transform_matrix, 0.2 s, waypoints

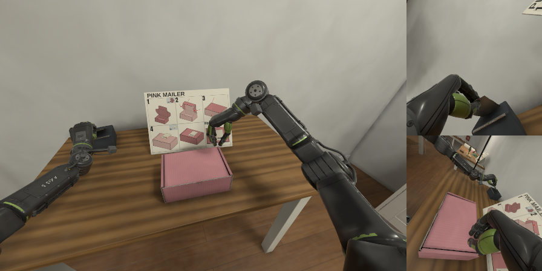R 534 -186 980, -9 10 -99, 35 94 7, 4, tips 15 37 124, 21 56 125, 4 57 125, -12 57 122, -27 59 109. L 794 323 954, 88 14 -46, -45 -8 -89, 0, tips 15 -40 123, 21 -51 125, 5 -51 125, -12 -47 121, -28 -49 109. Base. Camera 109 -21 1333, 79 -20 -58, -25 -97 0
right matrix: -0.934 0.345 -0.092 0.534 0.336 0.936 0.103 -0.186 0.122 0.065 -0.990 0.980; gripper: 0.004; thumb: 0.015 0.037 0.124; index: 0.021 0.056 0.125; middle: 0.004 0.057 0.125; ring: -0.012 0.057 0.122; little: -0.027 0.059 0.109
left matrix: 0.163 -0.449 0.879 0.794 -0.987 -0.083 0.141 0.323 0.010 -0.890 -0.456 0.954; gripper: 0.000; thumb: 0.015 -0.040 0.123; index: 0.021 -0.051 0.125; middle: 0.005 -0.051 0.125; ring: -0.012 -0.047 0.121; little: -0.028 -0.049 0.109
base: 0.000 0.000 0.000

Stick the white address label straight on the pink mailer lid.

right matrix: -0.934 0.345 -0.093 0.535 0.336 0.936 0.104 -0.186 0.123 0.066 -0.990 0.980; thumb: 0.015 0.036 0.124; little: -0.027 0.060 0.109
left matrix: 0.164 -0.450 0.878 0.794 -0.986 -0.084 0.142 0.323 0.010 -0.889 -0.458 0.978; thumb: 0.016 -0.052 0.119; index: 0.020 -0.044 0.122; middle: 0.005 -0.049 0.124; little: -0.028 -0.050 0.109
